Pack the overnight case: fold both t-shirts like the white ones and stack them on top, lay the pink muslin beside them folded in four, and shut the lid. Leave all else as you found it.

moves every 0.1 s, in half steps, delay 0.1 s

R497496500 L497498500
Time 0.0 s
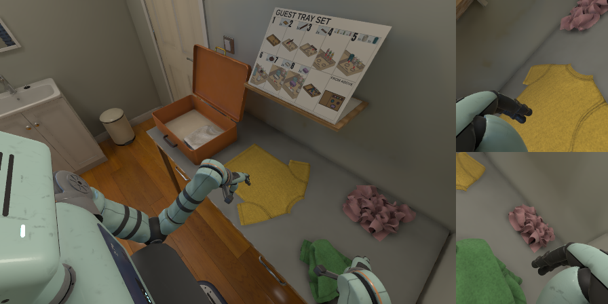C546 R574667290500600500573500568081t513490603i518589604m503590605e525657217 L500664359500600500427500432080t513510603i518411604m503410605e428665322

E510497
E534490
E568480
E599471
E617465
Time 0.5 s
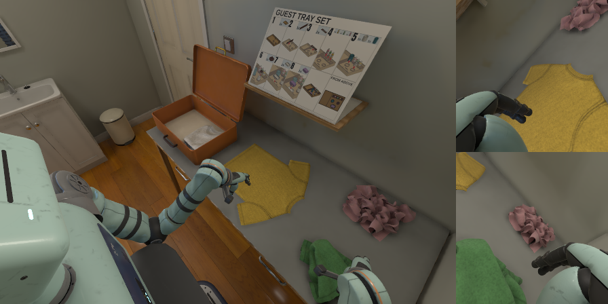C546 R574667290500600500573500568081t513490603i518589604m503590605e525657217 L500664359500600500427500432080t513510603i518411604m503411605e428665323

E618465
L497496499 E601470
E570479
hold
hold
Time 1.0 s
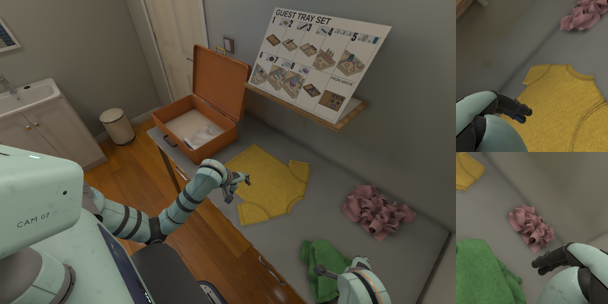C546 R574667290500600500573500568081t513490603i518589604m503590605e525657217 L500664359500600500427500432080t513510603i518411604m503410605e429665322

hold
hold
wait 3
E490509
E465529
E432554
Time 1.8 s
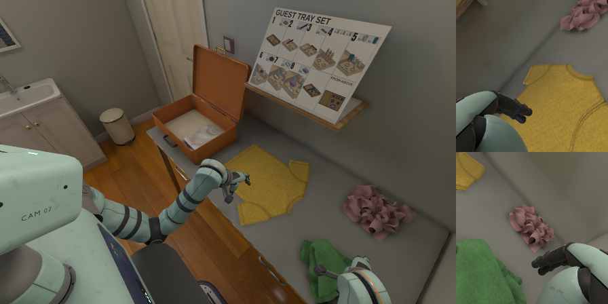C546 R574667290500600500573500568081t513490603i518589604m503590605e525657217 L500664359500600500427500432080t513510603i518411604m503410605e429665322

E404576
E393586
E401579
E428558
hold
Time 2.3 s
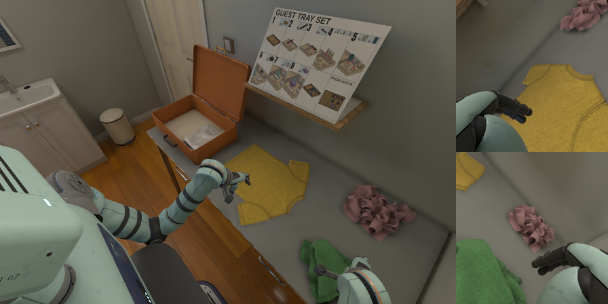C546 R574667290500600500573500568081t513490603i518589604m503590605e525657217 L500664359500600500427500432080t513510603i518411604m503410605e429665322

hold
hold
hold
hold
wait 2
B502502500
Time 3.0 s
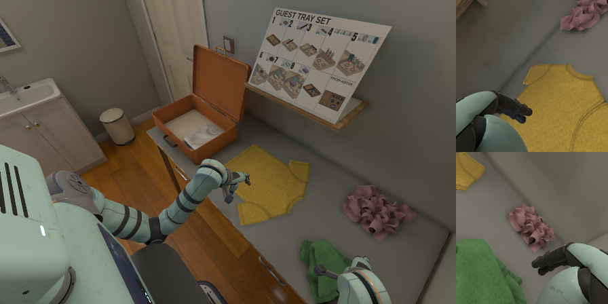C546 R574667290500600500573500568081t513490603i518589604m503590605e525657217 L500664359500600500427500432080t513510603i518411604m503410605e429665322

B509508500
B518516500
B527524499
B534531499
B540537499
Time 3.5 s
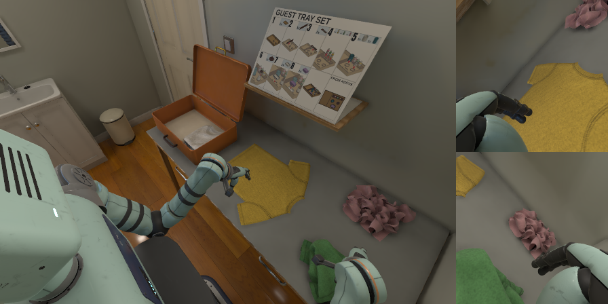C546 R574667298500600501574500568081t513490603i518589604m503590605e526657227 L501663367500600501426500432080t513510603i518411604m503411605e429665332

B544540499
B547542499
B546542500
B544540500
B541537499
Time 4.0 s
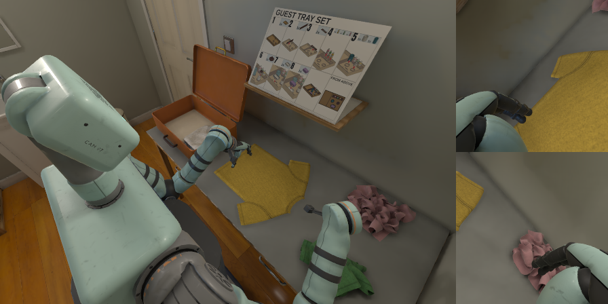C546 R578667335500600500574500568081t513490603i518589604m503590605e529657265 L505664405500600500426500432080t513510603i518411604m503410605e433665371

B535532499
B527525500
B519517500
B510508500
hold
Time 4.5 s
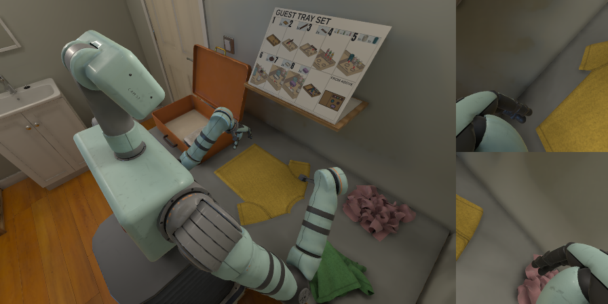C546 R579667356500600499574500567081t513490603i518589604m503590605e531657282 L506664426500600499426500433080t513510603i518411604m503410605e435665388

hold
hold
hold
hold
hold
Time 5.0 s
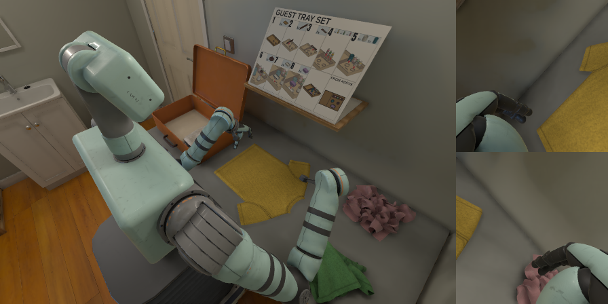C546 R580667355500600500574500567081t513490603i518589604m503590605e531657283 L507664424500600500426500433080t513510603i518411604m503410605e435665389

hold
hold
hold
R496496499 Lm500501500
R483498501t500503501i500498501m500499500 L491498498t500497501i500502501
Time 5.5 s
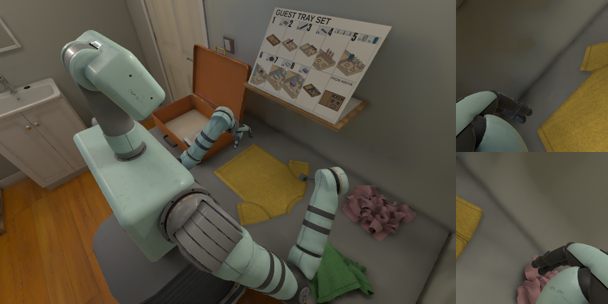C546 R580667355500600500574500567081t513490603i518589604m503590605e531657283 L507664425500600500426500432080t513510603i518411604m503410605e435665389

R466498501t500510503i500494502m500496501 L481498494t500490503i500506502m500504501e485506505
R449498499t500501500i500498500m500499500 L473500488t500499500i500502500m500501500e472510513
R438500497t500513502i500491502m500494500 L468502487t500487502i500509502m500506500e467510516
R435504497t500500499i500501500m500499500 L467506486t500500499i500499500m500501500e464510516
R433506499t500502500i500501499m500496500 L468508487t500498500i500500499m500504500e463508517
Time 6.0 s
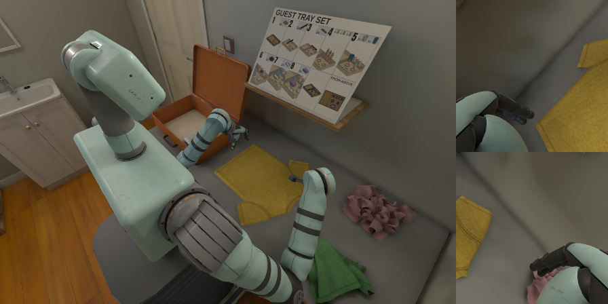C546 R570667355500600500574500567076t513496605i518582606m503587606e526660281 L502665423500600500426500433075t513504605i518418606m503414606e430667390

R436510499t500498499i500503498m500496500 L470512489t500502499i500497498m500504500e460508520
R438510500t500502500i500501499 L471514487t500498500i500499499e457506523
R439512498i500502499m500496500 L471516487i500497499m500504500e456504525
R439514498t500504500i500500499m500496500 L473516488t500496500i500499498m500504500e456500527
R439516498i500505499m500495500 L474518487i500495499m500505500e455498529
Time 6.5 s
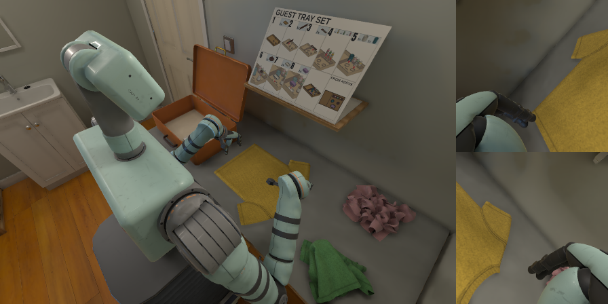C546 R551671355500600500574500567067t513500605i517579607m503580606e514666278 L493669419500600500426500432067t513500605i517421607m504420605e415669398

R439516498t500503500i500509498m500496500 L475520488t500495500i500497499m500502499e456496527
R441518500t500503500m500495500 L474522490t500481499i500509501m500507499e458498519
R441520500t500503500m500495500 L477524490t500497500i500503499m500504500
R442522498t500503500m500495500 L478526491t500499500i500506499m500505501
R445522498500498500500t500503500m500495500 L477526490t500501500i500505499m500505501
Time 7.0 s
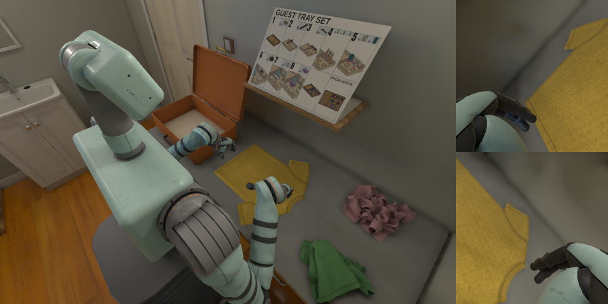C546 R537676355500600500574500567063t513504605i517585605m504574606e505668276 L488675416500600500426500432049t513488605i517424607m504427605e406668402

R445524498t500503500m500496500 L477526490i500509499
R445524498t500503500m500495500 L478526491t500491499i500502500m500503499
R443524500t500503500 L480528492t500500499m500502500
R445526498t500503500m500495500 L481530494t500497500i500504500m500505500
R446534499t500503500 L483536492i500504500
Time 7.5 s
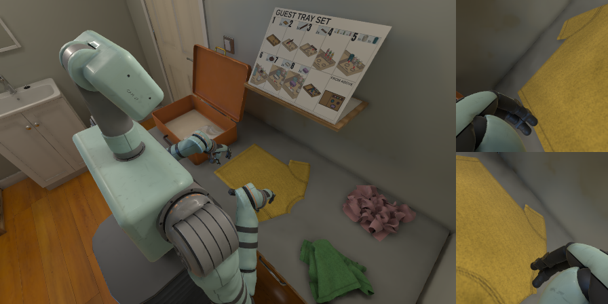C546 R521683354500600500573500568056t513508605i517586605m504567606e496669271 L482683414500600500426500432042t513486604i517429606m504432605e396668401

R448542498t500505500m500496500e485496478 L483542492t500496501i500506500m500505500e466492507
R449550499t500503500e491494478 L483550492t500497500i500505500e466490510
R452554499t500503500m500498500e489496482 L487552493t500497500i500505500m500502500e471492506
R463544499t500503500e490498488 L490542496t500497499i500502499e479494502
R474530498e494498492 L491528498t500488498i500508499m500505499e487496502
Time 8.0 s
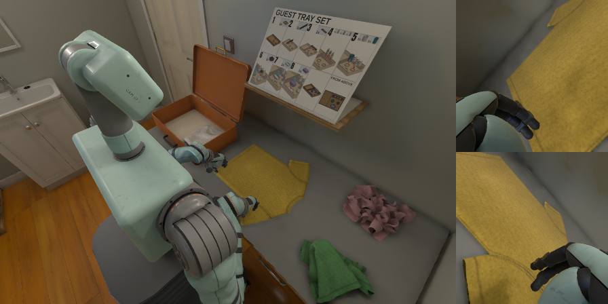C546 R506698354500600500573500568048t513513605i517586605m504562606e490668265 L477698412500600500426500432032t513483605i517437606m504439605e386666403

R487512499t500503500 L497512497t500497499i500503499m500502499
R497502500t500503500 Lt500490498i500508499m500504499
Rt500503499i500499500m500498499 L500498500t500506501i500498501m500498501
Rt501513497i500491502m500494498 Lm500498501
Rt499500500i500501500m499500500
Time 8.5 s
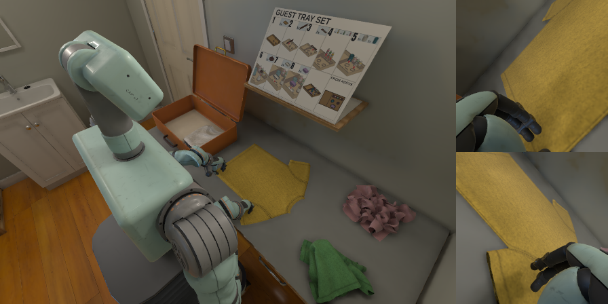C546 R504701354500600500573500568042t513518604i517583606m504560605e490668265 L477701412500600500426500432022t513477604i517442605m504441605e385666403

Rt499498501i500499499m500502501
R500496500i500497498m500503501
R501494499t500498500 L500494500
hold
Ri501494499
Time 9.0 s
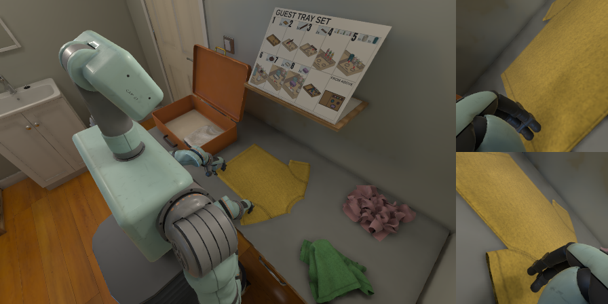C546 R504700354500600500573500568037t512518605i517575606m503561605e490668265 L477700412500600500426500432029t513482605i517440606m504440605e385666403

Ri500489500
Ri500488500
Rt501507499i500497500m500497499
R500502500t500500501i500499500m500500499 L499502499
R500508500t500502500i500496500m500499500 L499508501
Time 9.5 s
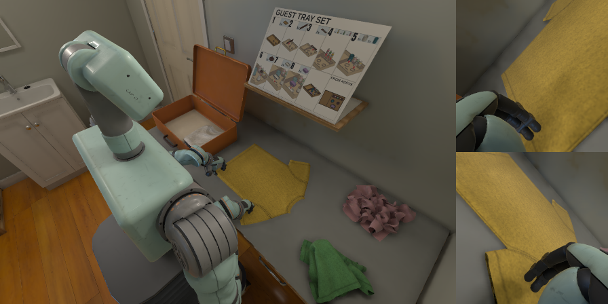C546 R504700354500600500573500568031t513519604i517564606m503560605e490668265 L477700412500600500426500432030t513482605i517440606m504440605e386666403

R501512501t500497501i500496500m500502501 L499512504
R501512501t500498500 L499510504501498499500
R503510500i500499500m500501500
R500508500 L499498501500500500500
R500504500
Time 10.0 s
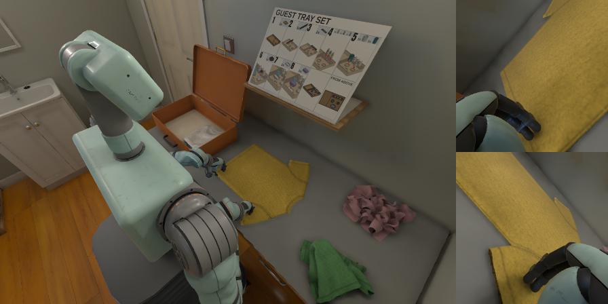C546 R504704355500600500573500568030t513518605i518561606m503561605e491668265 L476703413500600500427501432030t513482605i517440606m504440605e385665403

R500502500 L500500500
R500502500
R499504499 L500500500
R499506499 L500500500
L501500499
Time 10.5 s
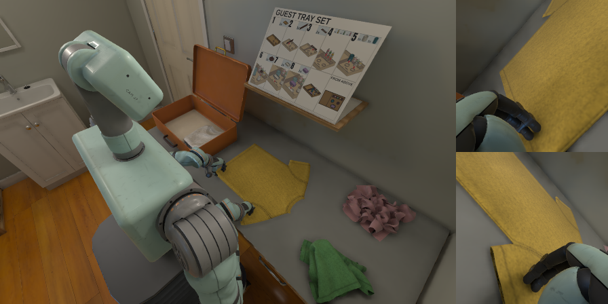C546 R504705355500600500573500568030t513518605i517561606m503561605e491668264 L476703413500600500427500432030t513482605i517440606m504440605e385665403

R500504500
L500498500
Ri501500500
L500498500
hold
hold
hold
Rm500500501
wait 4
L500500500
L500504500
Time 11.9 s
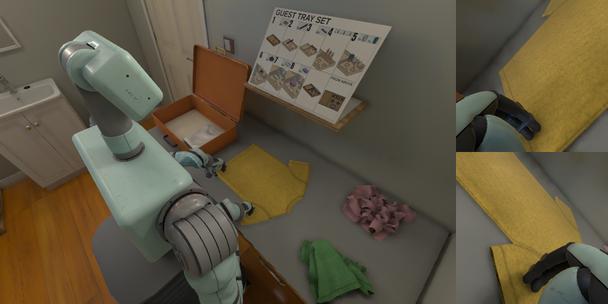C546 R504705355500600500573500568030t513518604i518561605m503560605e491668265 L476704413500600500427501432030t513482605i517440606m504440605e385665403

Ri500500499 L500504500
Rt501501500 L500502500
L500502500
Ri499500500m500501500
Rt500503500i500498501m500498500 Lt500498500i500502500
Rt501510498i500496500m500496499 L500502500t500492499i500506499m500503499
Rt502525492i500486496m500491497 Lt500499500i500502500m500501500
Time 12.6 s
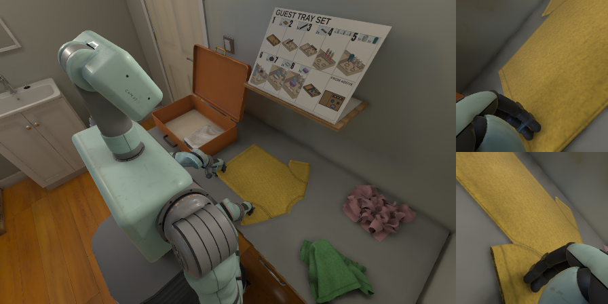C546 R504705355500600500573500568030t513518604i518560605m503561605e491668265 L476705413501600500427501432029t513482605i517440606m504440605e385665403

Rt504535485i499479492m500487495 Lt500492498i500507498m500503499
Rt504531485i499479492m501487496 Lt500499500i500503500m500502500
Rt503518491i499486495 L499502499t501489497i500508498m500503499
R499500499t502513494i500488496m500496500 L499502499t502477492i500516495m500508498
R500502497t501507498i500491498m500498501 Lt504468485i499522491m500511496
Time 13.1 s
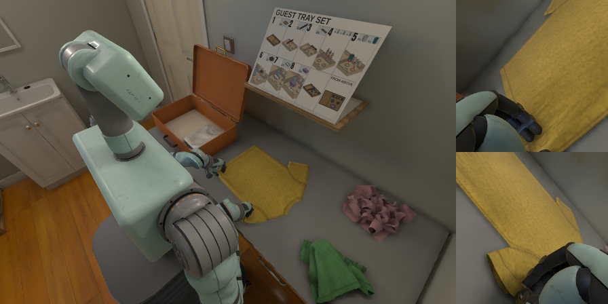C546 R504705355500600500573500568000t514539599i517550603m504548602e492668264 L477705413501600500427501432018t513474603i517445605m504443604e385665403

Rt500503500i500494499m500499501 Lt503478489i499516493m500509497
R500504500t500499501i499496500m500500501 L500500500t502488495i500511497m500504500
Rt499498502i500498500 Lt502495498i502507498m500500501
Rt499496502i500500501m500501501 L500502500t501498500i502505499m500499501
R500504497t500496502 Lt500500501i501503500m500499501
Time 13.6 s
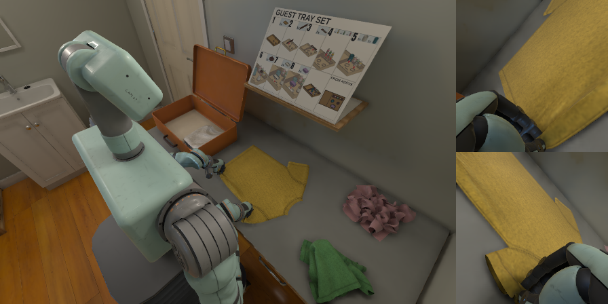C546 R504705355500600501573499568000t513537602i517549604m504547603e492668264 L476705413501600500427501432000t513463601i516452603m504451603e385665403

Rt500496502i500501501 Lt500503502i501501501
R499504499t500496501m500501501 Lm500498501
Rt500495501i500502500m500503501 Lt500504501i500499500m500498501
Rt499492502i500503501m500505501 L501502499t500506501i500496501m500497501
R500502500t499491502i500504501m500505501 Lt499508501i500494501m500497501
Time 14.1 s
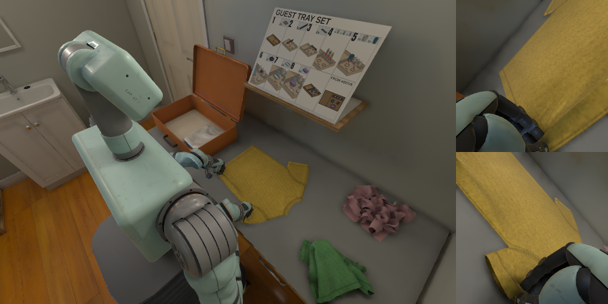C546 R504705355500600500573499568002t513534603i517549604m504548604e491668264 L476705413501600501427501432003t513467603i517453604m504450604e385665403

Rt499494502i500501501m500502501 Lt500503501i501496501
Ri501502501m499502501 Lt500495499i500501500m500500501
R501504499t500502500i500499500m499500500 Lt501485495i500508498m500504499
Rt501509497i500495498m500497499 Lt503476489i499514494m500507497
Rt502517493i499489496m500494498 Lt504473485i499518491m500509496
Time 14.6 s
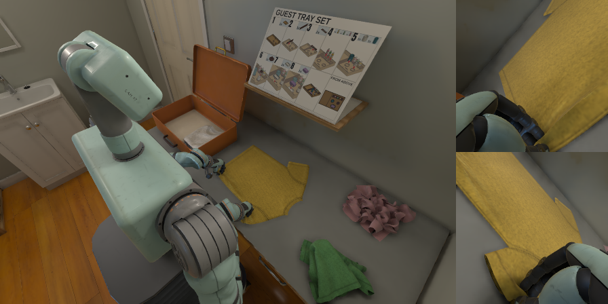C546 R504705355500600500573500568006t513532604i518550605m503551605e491668264 L476705413501600500427501432002t513466602i517452604m504450604e385665403

R500502500t504526486i499482492m501491496 Lt505471482i499520489m500509496
Rt505529481i499479489m501490495 Lt505471482i499521489
Rt505529481 Lt505471482
R501504499i498479489m500491496 Lt504471481i498522488m501508496
R501504499i498478489 Lt504470481
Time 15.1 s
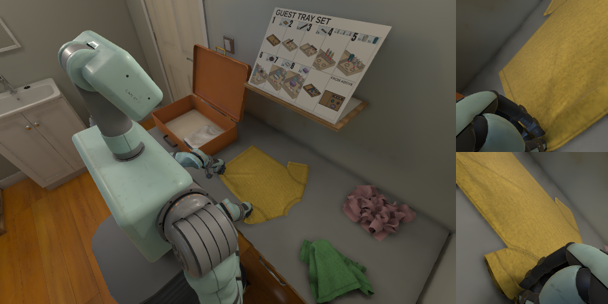C546 R504705355500600500573500568000t513538601i518548604m504546603e491668264 L476705413501600500427501432000t514463602i519452604m503455603e385665403

Li498523488
Rt505529481
Ri498477488m501491496 Lm500509496
hold
Rt505530481 Lt505470480i498524487m501509496
Rm500490495
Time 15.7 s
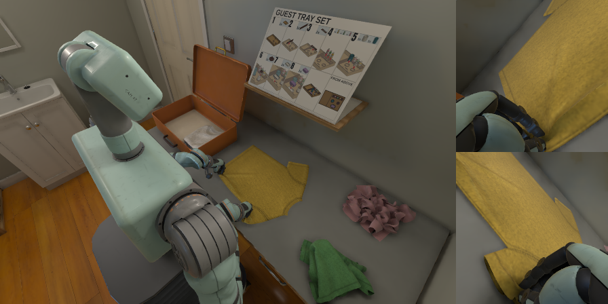C546 R504705355500600501573499568000t513538602i518547604m505545604e491668264 L476705413501600500427501432000t513462602i518452604m502456603e385665403

Rt505530480
hold
hold
Ri497477487 Li497524487
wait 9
R501494501497502503500 L501498501497500503500
R504480504495502506500 L501494501495500506500
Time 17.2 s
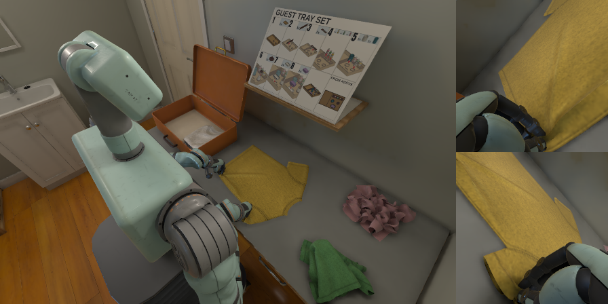C546 R504705355500600500573499568000t514538602i519547604m507545604e491668264 L476705413501600500427501432000t514462602i519453604m504455603e385665403

R510466509492500509500 L504490504492500509500
R513458512491500510500 L506486505491500510500
R516458515489500509500t504531480e492512547 L507484507491500510500
R519462518490498507500e508510551 L507484507491500510500m500509495
R525466523492500509500e521508554 L510484507492500509500i497524487
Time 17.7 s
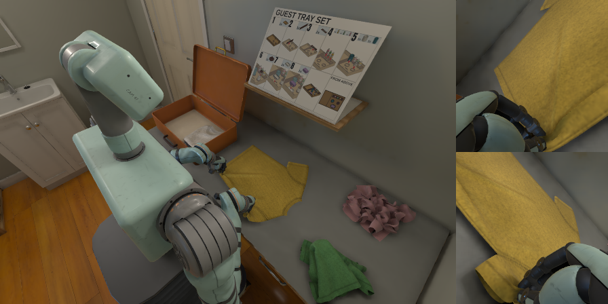C546 R508696358492599492573511567000t514538602i519547605m507545604e489671276 L477702414492599492427489432000t514462602i519453604m504455603e391666404

R529468527492500509500i497476487m497489494e528506558 L510486507493500510500t505470480m501509495
R531472528492500509500e532502557 L510488509493500510500i497525487
R531476528493500507500e535498554 L510488509493500507500
R531480528493500507500i498476487m501489494e538496551 L512488511493500507500t505470480
R531482528493500507500e542492549 L512490511493500507500i497525486m501509495
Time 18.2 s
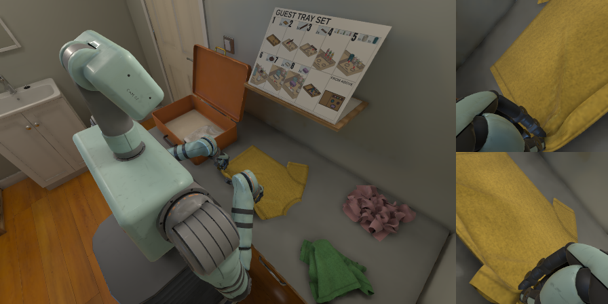C546 R516689365484597485572522566000t512541601i518546604m502545604e498671291 L480699417483597485429478434000t513461602i519453605m503456603e399667405

R532484530493500507500i498477487e546488545 L510492509493500507500
R534488531493500507500e550484543 L510492509493500507500
R534494531493500507500e553482537 L513494509493500507500t506470480
R535498530495500506500e557478533 L512494511493500507500
R535500530495500506500e557474530 L510494509493500507500
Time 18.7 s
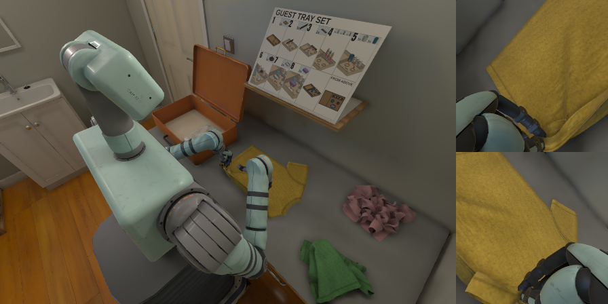C546 R524687373477595478570532564000t512541601i518546604m503545604e509668300 L483698419477595479430469436000t512461602i519453605m501456603e405667407

R534502531493500507500t507529480m502488494e545474533 L510496509493500507500
R535504530493500507500e533476535 L512498511493500507500
R532506530493500507500i498477487e537472531 L510498509493500507500
R531512528493502507500t507529480e545468528 L510500509492500509500
R532520527492502509500 L510502509492500509500
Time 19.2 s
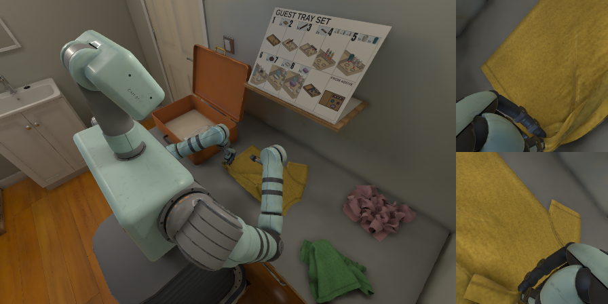C546 R534688383469591471567542561000t511541601i518545605m501544604e523659311 L487698422469591471433458439000t513460602i519453605m501456603e414665409

R529526524493500510500i498476486 L509504508492500509500
R522528520493500510500 L507506507492500509500
R518532516492500509500 L506508505491500510500
R513536512492500509500 L504508504491500510500
R507532507493500507500 L501508501493500507500
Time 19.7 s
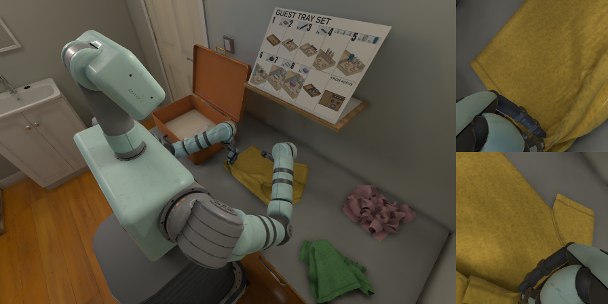C546 R541696388461585464563553557000t511541601i518545605m501544604e527654318 L489700424462585464437448442000t512460602i519453605m501456603e420664410

R504522504496500504500e510486512 L500504500496500504500t506470480
R501510501e512490505 L500500500
hold
hold
hold
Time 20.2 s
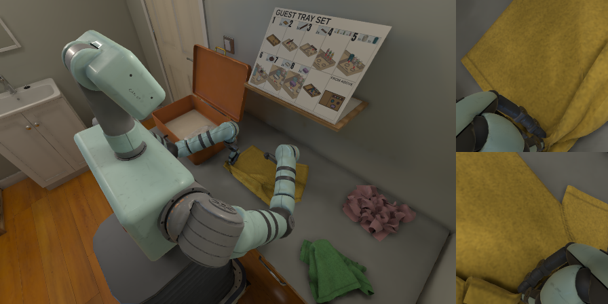C546 R542702390458582461561557555000t511541601i518545605m501544604e528652321 L489701425458582461439443445000t512460602i519453605m501456603e422663411

hold
L499498499i497526485
L499498499500500503500
hold
L500496497500500500500
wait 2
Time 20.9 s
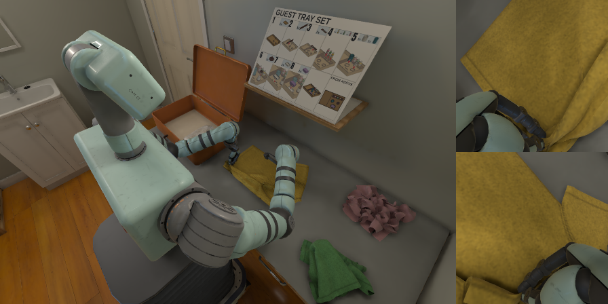C546 R542702389458582461561557555000t511541601i518545605m501544604e528652321 L489701425457582461440442444000t512460602i519453605m501456603e423663411

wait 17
R497496497t506527483i498479488m503490494 L499496499t505473482i497524487m503509495
R497494497t504513493i499488494m503495497 L499494499t503486493i498515494m503503499
R499492499t502495501i500500499m502502500 L499494499t501504501i499502499m502497501
R500490500t501490503i499503501m502503501 L499492499t500510503i499499500m501495502
R500490500t501483503i499508501m502508501 L500492500t500515503i499495500m501492501
R500492500i499505501m501505501 L500494500i499497500m500496501
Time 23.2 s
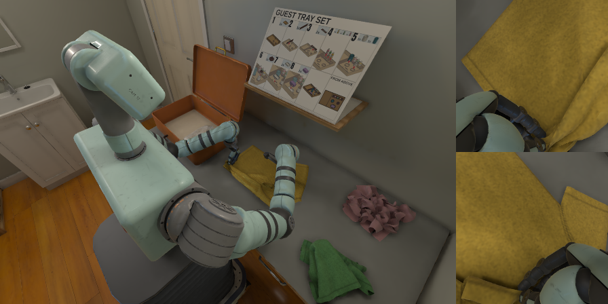C546 R542701389458582461561557555000t512537603i518547605m503547605e528652321 L489701425458582461440442444000t513464603i518452605m503453605e423663411

R500494500t501490501i500507500m500507500 L500494500t500509500i500494500m500494500
R501494501t500498500i500501500m500502500 L501494501t500502500i500498500m500499500
R504494504t500497500i500504500m500504500 L506496505t500503500i500495500m500496500
R510496509t500499500i500502500m500502500 L510496509t500501500i500498500m500498500
R523494519504500496500t500496500i500505500m500505500 L521494519504500496500t500504500i500495500m500495500
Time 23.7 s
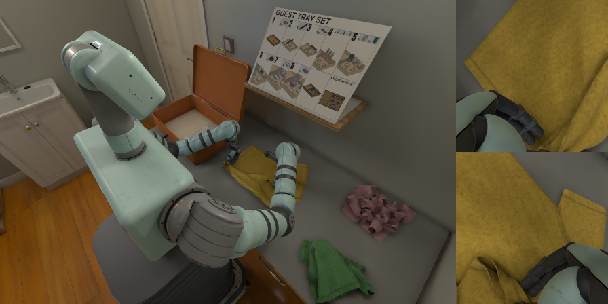C546 R543700391458582461561557555019t513523604i518555606m504555606e529650323 L490700426457582461440442445018t513476605i518445605m504445605e424662412

R532490530509498490500t500498500i500502500m500502500 L529492527508500491500t500502500i500498500m500498500
R535488532514498485500t500495500i500504500m500504500 L529488527511500488500t500505500i500495500m500495500
R532484530516500482500t500497500m500503500 L528482526511500485500m500497500
R528476526519500479500 L525476523513500482500
R527468524522500479500t500499500 L524470522518500481500
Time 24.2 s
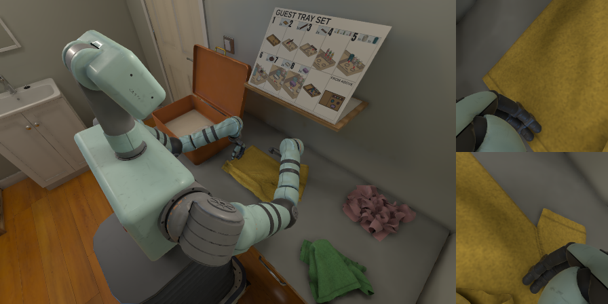C546 R552697399468590470566544561028t513519604i518560606m504560605e532646325 L499697434466588468435453440028t513481605i518440605m503440605e427659416

R526466522522500479500 L524466522519500479500
R526468522520500478500 L524468522519500479500
R527476524520500478500 L524474522518500481500
R529484524519500479500 L525484523516500482500
R531494526516500482500 L525494526514500485500
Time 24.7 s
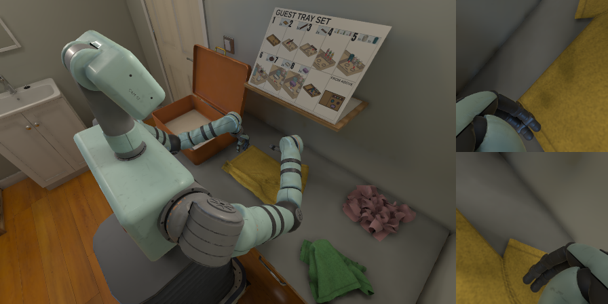C546 R561691407487599488572517567030t513518604i518560606m504561606e534646323 L506690441483597484428476434030t512482605i518439605m503440605e425657419

R531502526515500484500 L527500527512500487500
R532506527515500484500 L528506526511500488500
R534512528514500485500 L528512526511500488500
R534518528514500485500 L529518527511500488500
R532522527514500485500 L529522527511500488500
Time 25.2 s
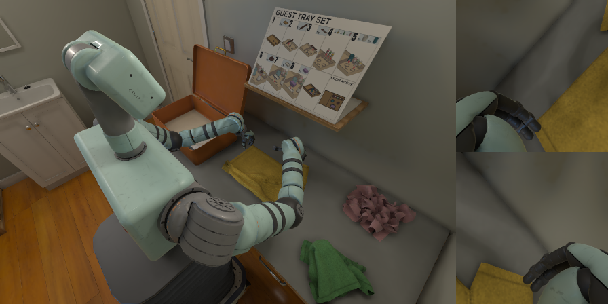C546 R571693415502600501573497568030t513518604i518560606m504561606e534643327 L515693449494600495427492433030t512482605i518439605m503440605e427655422

R526522522512500490500 L524520522508500491500
R518516513510500493500 L515514514505500494500
R509506505 L506506505
hold
hold
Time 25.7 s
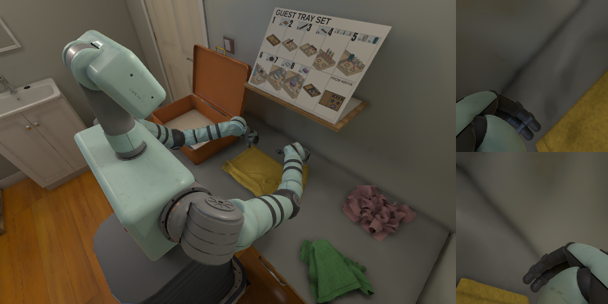C546 R577698420509599509573487568030t513518604i518560606m504561606e533641331 L520698454500600500426499432030t512482605i518439605m503440605e429654422

hold
hold
hold
R499502499499500501500 L499502499
R499506499497500503500 L500508497
R500510500496500504500 L501512499
